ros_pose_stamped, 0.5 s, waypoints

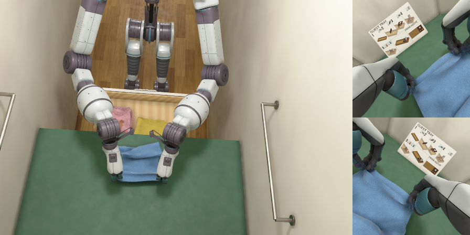R 766 -102 867, -1 0 -100, 99 14 0, 0, tips 22 62 149, 30 75 153, 6 74 153. L 769 107 867, -1 0 -100, -99 10 1, 0, tips 23 -54 151, 31 -70 154, 6 -66 153. Base. Camera 1249 18 2385, -46 9 -88, -2 99 11
right_pose: {position: {x: 0.7664, y: -0.1023, z: 0.8669}, orientation: {x: -0.654, y: -0.756, z: 0.001, w: 0.003}}
right_gripper: {position: 0.0000}
right_thumb: {thumb_x: 0.0220, thumb_y: 0.0623, thumb_z: 0.1490}
right_index: {index_x: 0.0299, index_y: 0.0748, index_z: 0.1526}
right_middle: {middle_x: 0.0060, middle_y: 0.0738, middle_z: 0.1531}
left_pose: {position: {x: 0.7688, y: 0.1074, z: 0.8669}, orientation: {x: 0.671, y: -0.742, z: -0.002, w: 0.003}}
left_gripper: {position: 0.0000}
left_thumb: {thumb_x: 0.0228, thumb_y: -0.0540, thumb_z: 0.1509}
left_index: {index_x: 0.0310, index_y: -0.0701, index_z: 0.1543}
left_middle: {middle_x: 0.0061, middle_y: -0.0657, middle_z: 0.1526}
base: {forward: 0.0000, left: 0.0000, turn_left: 0.000}

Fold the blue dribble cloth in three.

right_pose: {position: {x: 0.7584, y: -0.1025, z: 0.8809}, orientation: {x: -0.654, y: -0.756, z: 0.000, w: 0.002}}
right_thumb: {thumb_x: 0.0241, thumb_y: 0.0746, thumb_z: 0.1431}
right_index: {index_x: 0.0295, index_y: 0.0652, index_z: 0.1493}
right_middle: {middle_x: 0.0066, middle_y: 0.0691, middle_z: 0.1508}
left_pose: {position: {x: 0.7628, y: 0.1073, z: 0.8789}, orientation: {x: 0.671, y: -0.742, z: -0.003, w: 0.004}}
left_gripper: {position: 0.0004}
left_thumb: {thumb_x: 0.0241, thumb_y: -0.0713, thumb_z: 0.1437}
left_index: {index_x: 0.0293, index_y: -0.0530, index_z: 0.1474}
left_middle: {middle_x: 0.0063, middle_y: -0.0623, middle_z: 0.1512}
base: {forward: 0.0001, left: -0.0003, turn_left: -0.001}
